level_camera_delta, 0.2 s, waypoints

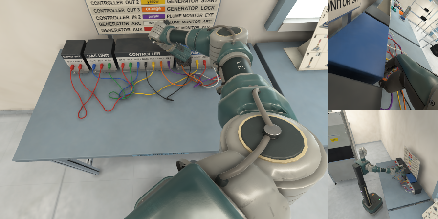R 96 583 616, 7 99 12, 99 -5 -14, 7, tips 11 35 124, 24 56 126, 6 56 125, -10 43 56, -22 42 51. Base. Head -37 60. Camera 1441, 0 87 49, 100 0 0

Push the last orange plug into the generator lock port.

R499499506502500501493t506520493i498489496m500490495r500499500l500500500 B500500500 E500500
